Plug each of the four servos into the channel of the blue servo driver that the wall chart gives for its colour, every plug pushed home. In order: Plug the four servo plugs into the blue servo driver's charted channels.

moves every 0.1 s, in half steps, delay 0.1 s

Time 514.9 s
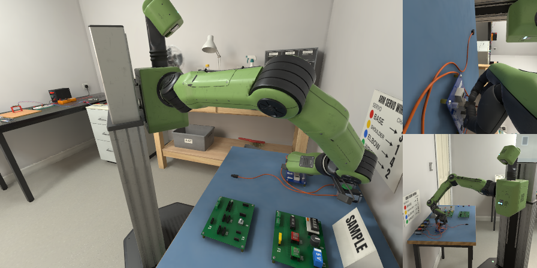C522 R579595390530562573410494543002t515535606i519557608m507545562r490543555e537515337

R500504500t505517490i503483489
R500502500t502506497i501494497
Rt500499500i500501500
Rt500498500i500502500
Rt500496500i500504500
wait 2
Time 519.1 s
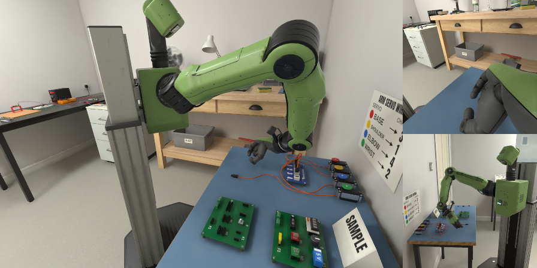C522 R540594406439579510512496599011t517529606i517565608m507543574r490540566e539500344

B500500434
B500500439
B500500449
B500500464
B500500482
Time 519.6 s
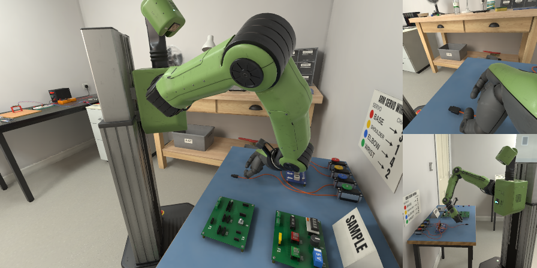C522 R532594386443579523534496594011t517529606i517565608m507543574r490540566e519500327

hold
hold
hold
hold
R494512515494498494500
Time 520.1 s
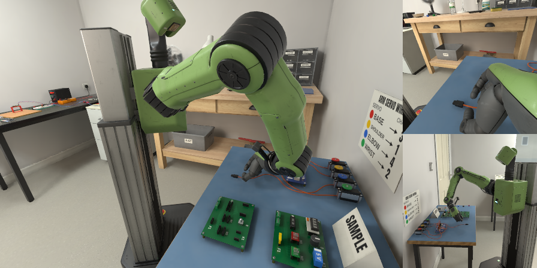C522 R532594385443579524535496594011t517529606i517565608m507543574r490540566e518500326

R489524529487498487500
R482528534487502487500
R477526527492508490500
R480524517497510492500
R487518511498510494500
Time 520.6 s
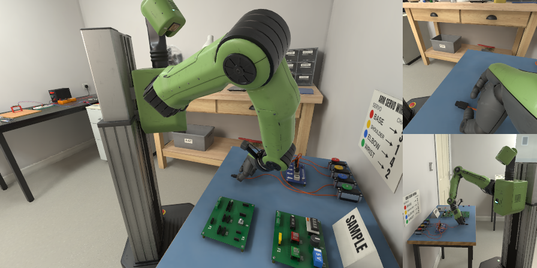C522 R528600391451585519537501593011t517529606i517565608m507543574r490540566e520501327

R494512506499508496500
R497508503
hold
hold
Rt500504500i500496500
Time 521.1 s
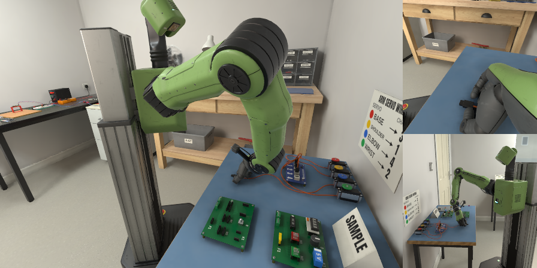C522 R527603392454586521542501591011t517529606i517565607m507543574r490540566e519502326

hold
Ri500495500
Rt500502500i500495500
hold
Rt500502500i500495500
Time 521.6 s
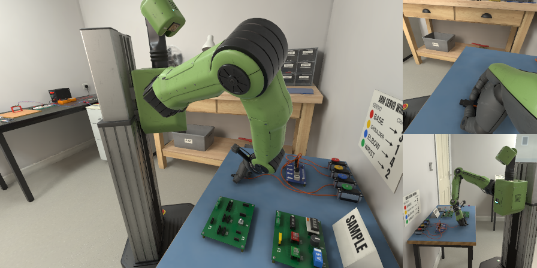C522 R527603392454586521542500591004t517533606i518560608m507543574r490540566e519502326

Rt500503500i500495500
Rt500501500i500500501
Rt501502498i501497498r500500499
Rt501506497i502493496m500500497r500500497
Rt501509495i502490494
R500494500501498502500t500505498i500494497m500500497r500500497
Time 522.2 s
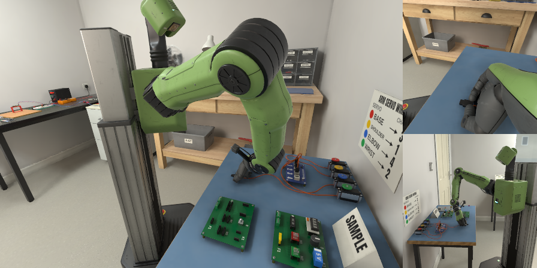C522 R527603392454586521542501591001t518534606i519557607m507543572r490540564e519502326

R500488500501494504500t500502499i500497498m500500497r500500497
R504478501502492506500m500500497
R508468499504492507500m500500497r500500497
R517460494505492509500t500504499i501495498m500500497r500501497
R524454490504494507500
